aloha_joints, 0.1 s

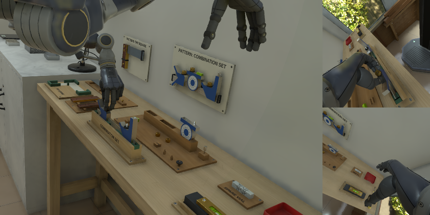R joints -27 107 55 109 -79 -113 -77, 410 -320 442, 0 0 -100, 100 0 0, 96, tips 15 -12 123, 21 106 124, 4 106 125, -13 107 122, -28 104 102. L joints 65 72 -102 87 110 -69 -82, 413 225 102, 0 1 -100, 12 99 0, 20, tips 15 -30 124, 24 -64 125, 5 -65 126, -10 -42 60, -22 -40 54. Torso joints 692. Base. Camera -96 -798 534, 56 75 -34, 82 -56 12
[1.140, 1.263, -1.776, 1.525, 1.915, -1.211, -1.433, 0.21, 0.015, -0.030, 0.124, 0.024, -0.064, 0.125, 0.005, -0.065, 0.126, -0.010, -0.042, 0.060, -0.022, -0.040, 0.054, -0.471, 1.861, 0.951, 1.902, -1.387, -1.968, -1.346, 1.00, 0.015, -0.012, 0.123, 0.021, 0.106, 0.124, 0.004, 0.106, 0.125, -0.013, 0.107, 0.122, -0.028, 0.104, 0.102, 0.692, 0.000, 0.000, 0.000]

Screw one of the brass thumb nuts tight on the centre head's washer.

[1.298, 1.269, -1.857, 1.717, 1.754, -0.916, -0.985, 0.22, 0.015, -0.029, 0.124, 0.024, -0.065, 0.125, 0.006, -0.065, 0.125, -0.010, -0.041, 0.064, -0.022, -0.040, 0.057, -0.471, 1.859, 0.955, 1.903, -1.384, -1.965, -1.346, 1.00, 0.015, -0.012, 0.123, 0.021, 0.106, 0.124, 0.004, 0.106, 0.125, -0.013, 0.107, 0.122, -0.028, 0.104, 0.102, 0.693, 0.000, 0.000, 0.000]
